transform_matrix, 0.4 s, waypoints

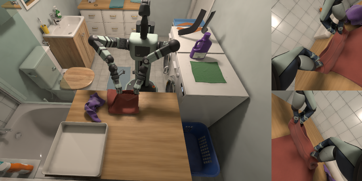R 566 -131 951, 22 10 -97, 87 44 24, 0, tips 16 36 104, 18 47 106, 4 40 105, -11 39 102. L 555 -3 954, 25 -6 -97, -94 24 -26, 0, tips 14 -35 104, 18 -45 106, 4 -38 104, -11 -39 102. Base. Camera 1150 83 1821, -58 -8 -81, -14 99 0
right matrix: -0.448 0.866 0.220 0.566 0.894 0.438 0.095 -0.131 -0.014 0.239 -0.971 0.951; gripper: 0.000; thumb: 0.016 0.036 0.104; index: 0.018 0.047 0.106; middle: 0.004 0.040 0.105; ring: -0.011 0.039 0.102
left matrix: -0.246 -0.937 0.249 0.555 -0.969 0.238 -0.062 -0.003 -0.001 -0.256 -0.967 0.954; gripper: 0.000; thumb: 0.014 -0.035 0.104; index: 0.018 -0.045 0.106; middle: 0.004 -0.038 0.104; ring: -0.011 -0.039 0.102
base: 0.000 0.000 0.000

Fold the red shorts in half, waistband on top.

right matrix: -0.445 0.828 0.341 0.534 0.895 0.415 0.161 -0.136 -0.008 0.377 -0.926 0.927; thumb: 0.020 0.074 0.076; index: 0.016 0.020 0.090; middle: 0.005 0.028 0.097
left matrix: -0.254 -0.892 0.374 0.524 -0.967 0.233 -0.100 -0.008 0.002 -0.387 -0.922 0.931; thumb: 0.020 -0.076 0.075; index: 0.015 -0.018 0.091; middle: 0.004 -0.029 0.097
